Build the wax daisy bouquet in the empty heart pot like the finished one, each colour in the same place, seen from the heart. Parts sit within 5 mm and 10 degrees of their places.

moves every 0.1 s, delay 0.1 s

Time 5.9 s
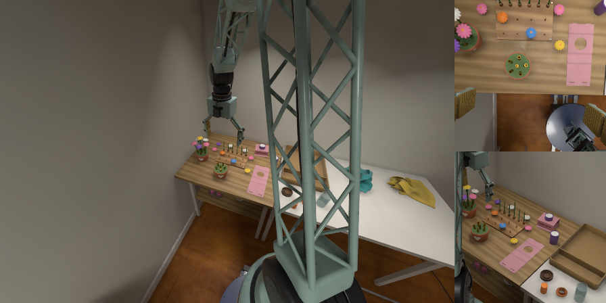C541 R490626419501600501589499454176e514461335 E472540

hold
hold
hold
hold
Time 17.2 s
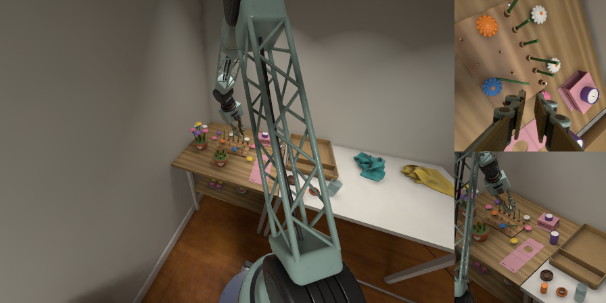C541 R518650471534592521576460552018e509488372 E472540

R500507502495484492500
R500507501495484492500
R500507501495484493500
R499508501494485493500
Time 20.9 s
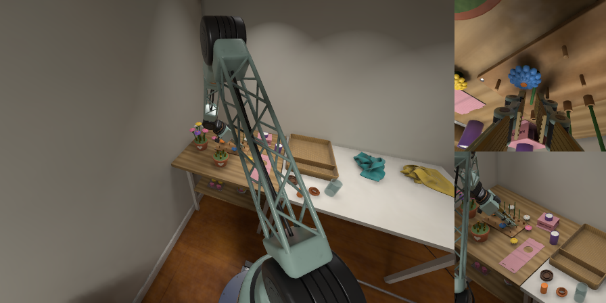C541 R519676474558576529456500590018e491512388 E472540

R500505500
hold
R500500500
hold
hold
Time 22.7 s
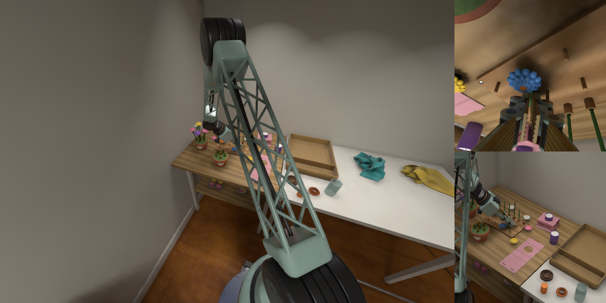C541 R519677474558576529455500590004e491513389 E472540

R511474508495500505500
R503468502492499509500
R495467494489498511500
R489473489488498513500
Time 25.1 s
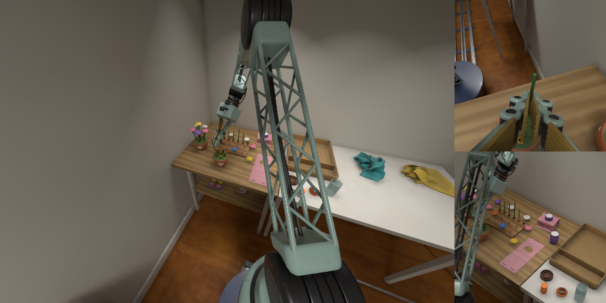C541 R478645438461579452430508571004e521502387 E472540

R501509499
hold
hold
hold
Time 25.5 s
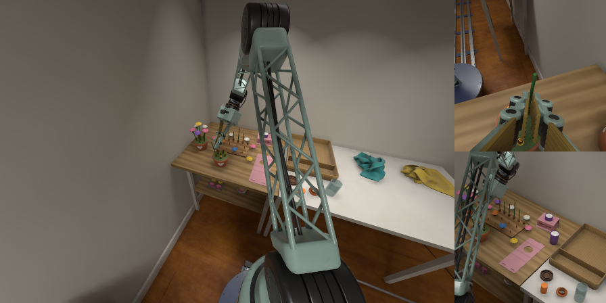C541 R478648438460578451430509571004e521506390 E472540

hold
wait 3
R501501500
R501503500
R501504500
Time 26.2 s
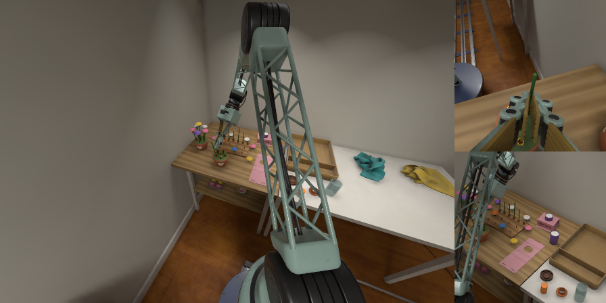C541 R478649438460578451430509571004e521505390 E472540

R500505500
R501505500
R501505500
R501504500
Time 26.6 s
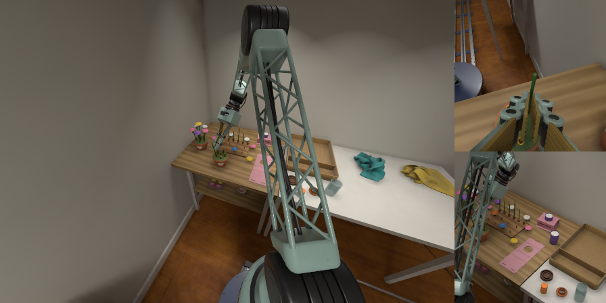C541 R478651437460578451430509571004e521507391 E472540

R501504501
R501505501
R501505500
R501505500
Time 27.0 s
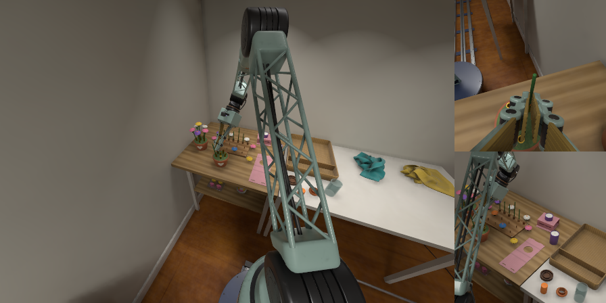C541 R479653438460578451430509571004e522508392 E472540

R500504500501500499500
R500504500
R500504500501500498500
R501504500
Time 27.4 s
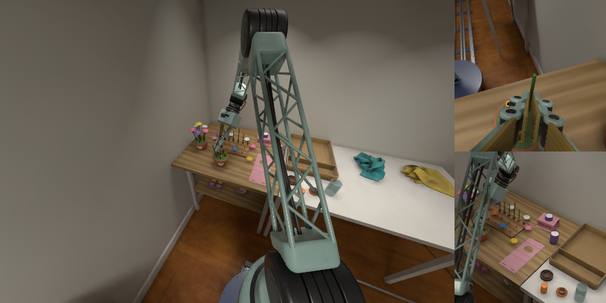C541 R479654438461579452430509571004e521508392 E472540

R500504500500500498500
R501504500
R500504500501500499500
hold
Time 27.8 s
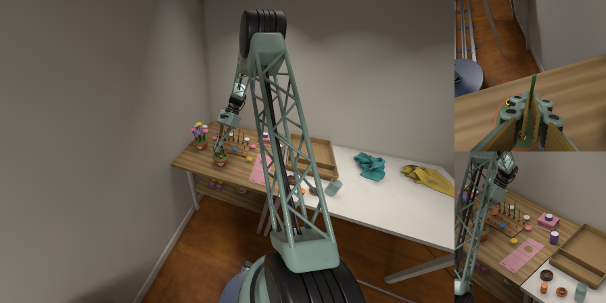C541 R479656438463580452430510571004e521509392 E472540

hold
R500501501500500500516
hold
hold
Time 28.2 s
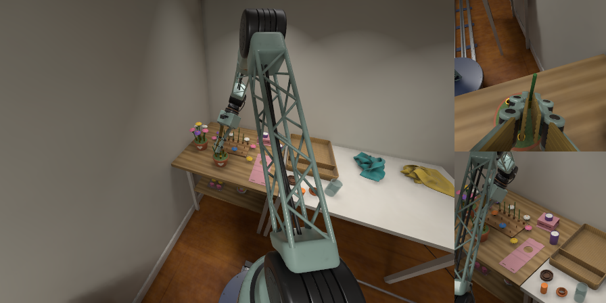C541 R479656438463580453430510571012e520508392 E472540

hold
hold
hold
R504488504
R509477509500501499500
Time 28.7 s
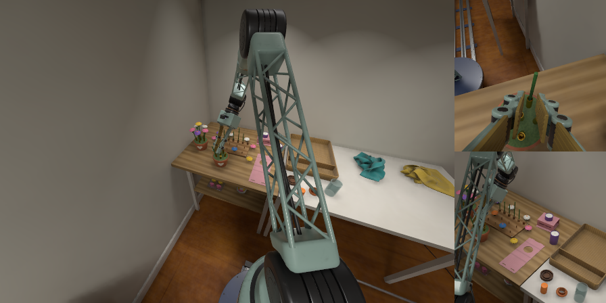C541 R479656438463580453430510571022e520509392 E472540

R521471514501503496500
R531472516502506493500
R538473519503509490500
R540477521505511488500
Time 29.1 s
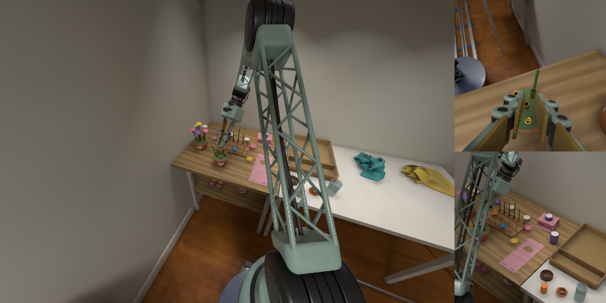C541 R487646443465583456435512575022e525503388 E472540

R538481525505511487500
R537481528506512487500
R535484533506512487500
R533486534507512487500
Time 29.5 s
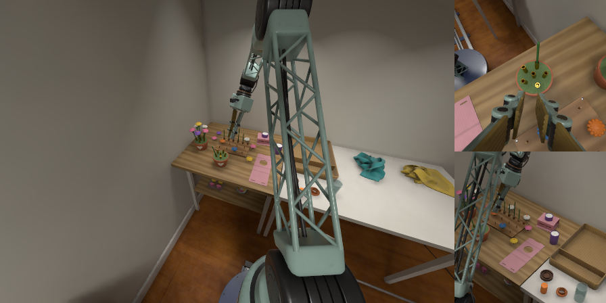C541 R504636454473591467451516586022e531496382 E472540

R530491538507513487500
R528494540508513488500
R525502543509513489500
R521510544509514489500
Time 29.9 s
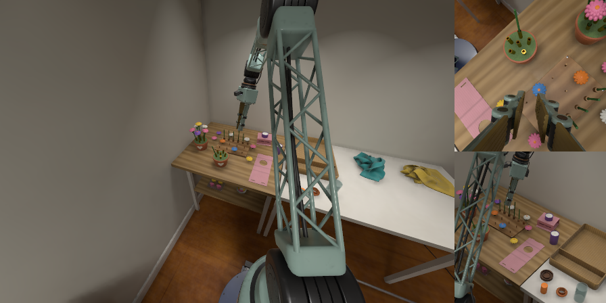C541 R517632469484597480471515595022e533495382 E472540

R516522541510514490500
R511533535510513490500
R506540524510511492500
R502544515509509494500
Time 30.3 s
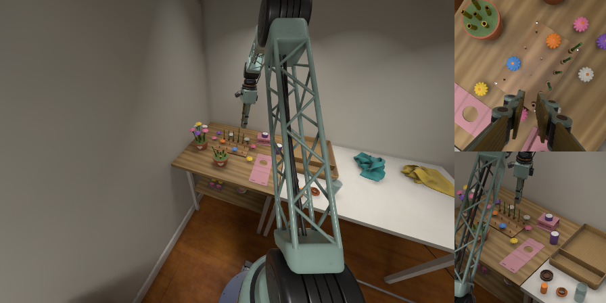C541 R525639486494600492493507599022e532502388 E472540

R501539506506505496500
R499532502504502498500
R499524500
R499516499
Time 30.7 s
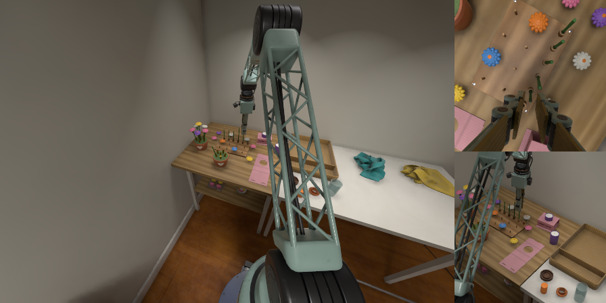C541 R526656490500600500502500600022e530507391 E472540

R499509500
hold
hold
R500500500500500500478
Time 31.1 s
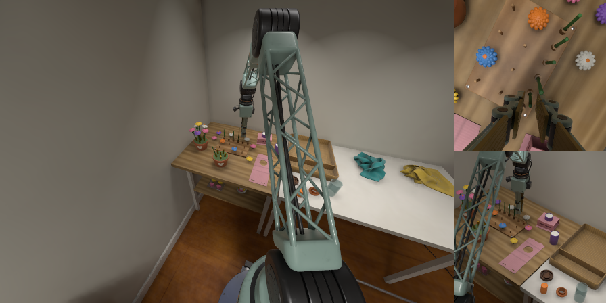C541 R526660490500600501502499600022e530508393 E472540

hold
hold
hold
hold
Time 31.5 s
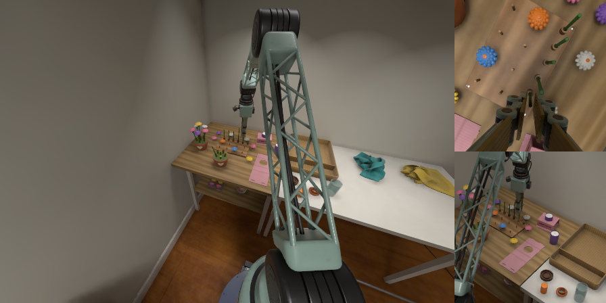C541 R526660490500600501502499600006e530508392 E472540

hold
hold
hold
R500487500
R500473499
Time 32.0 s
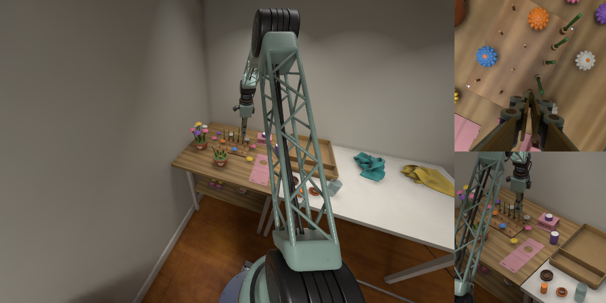C541 R526660490500600501502499600004e530508393 E472540

R497458493501500500500
R493454487502500500500
R485457475502500499500
R479466466502500499500
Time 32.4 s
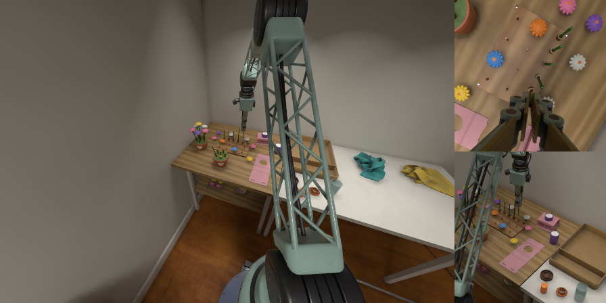C541 R524645487500600504502496600004e529498384 E472540

R475476459502500499500
R473482455502500500500
R472489454502500500500
R472493454502500500500
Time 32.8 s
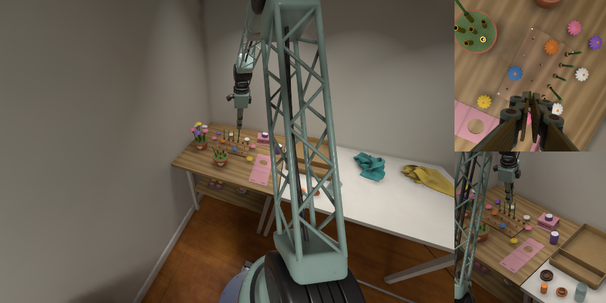C541 R514633471501600510502490599004e524481367 E472540

R472496454501500500500
R471498453501500500500
R471500453501500501500
R471502454502500501500
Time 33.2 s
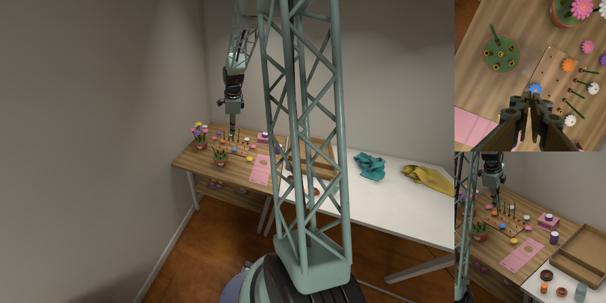C541 R502631450502599515502485599004e518470351 E472540

R472504455502500501500
R472506455501500500500
R476507462500500500500
R481509470500500500500
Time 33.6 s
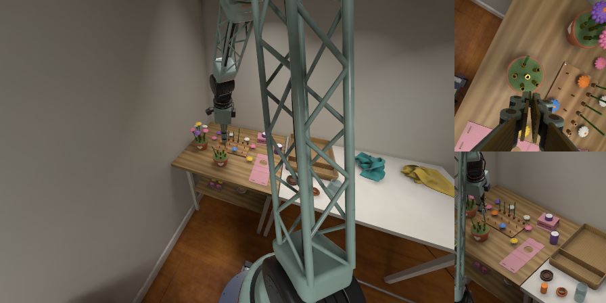C541 R490633431502598521502479598004e512463337 E472540

R490512484
R496512495
R499509501
R500503501499500501500
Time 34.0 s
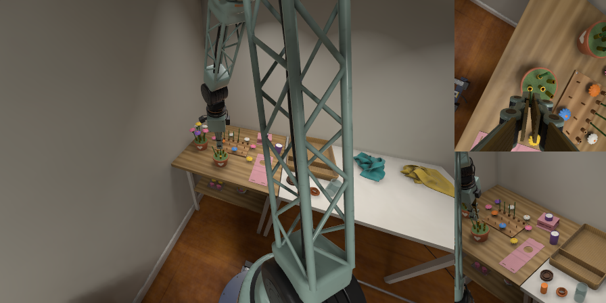C541 R484637422503598522502478598004e508462335 E472540

hold
hold
hold
R499501501
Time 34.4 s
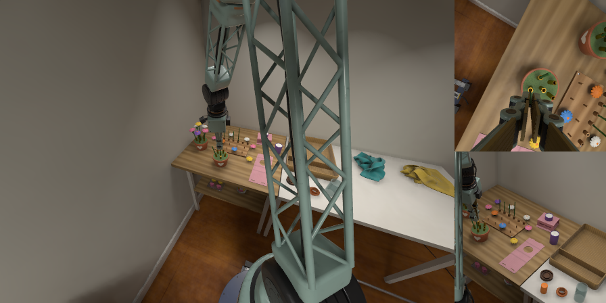C541 R484638423502598521502479598004e508463336 E472540

R499502501
R499503501
R500504501
R500505501
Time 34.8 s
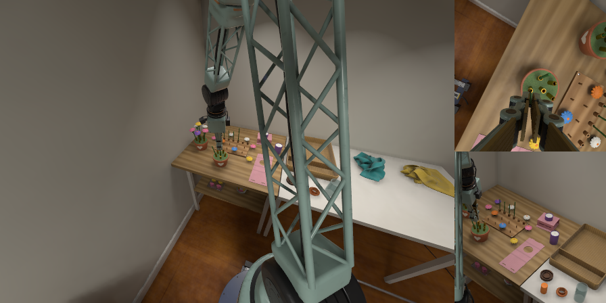C541 R484639423502598521502479598004e508463337 E472540

R500505501
R500505501
R500505501
R500505501
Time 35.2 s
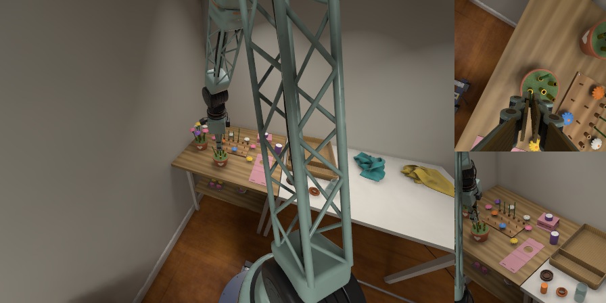C541 R484641424502598521502479598004e507464339 E472540

R500504501
R500504501
R500504500501500500500
R500505500502500500500
